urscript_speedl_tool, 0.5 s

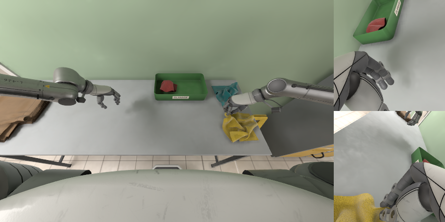R 358 545 338, -3 100 0, -99 -3 17, 1, tips 16 38 135, 23 55 136, 6 56 135, -11 52 132. L -322 521 378, -10 99 -9, -76 -14 -63, 50, tips 13 -18 134, 25 -84 135, 7 -84 135, -12 -84 132. Base. Head 0 57. Camera 1425, 0 84 54, 100 0 0

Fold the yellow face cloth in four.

speedl(in_tool([0.002, 0.015, -0.035, -0.02, -0.01, 0.04]), a=5) # right
rq_move(255) # right
set_thumb([0.000, 0.000, 0.000]) # right
set_index([0.000, 0.000, 0.000]) # right
set_middle([0.000, 0.000, 0.000]) # right
set_ring([0.000, 0.000, 0.000]) # right
speedl(in_tool([0.000, 0.000, 0.000, 0.00, 0.00, 0.00]), a=5) # left
rq_move(134) # left
set_thumb([0.000, 0.000, 0.000]) # left
set_index([0.000, 0.000, 0.000]) # left
set_middle([0.000, 0.000, 0.000]) # left
set_ring([0.000, 0.000, 0.000]) # left
set_base([0.000, 0.000, 0.000])
set_head([0.00, 0.00])
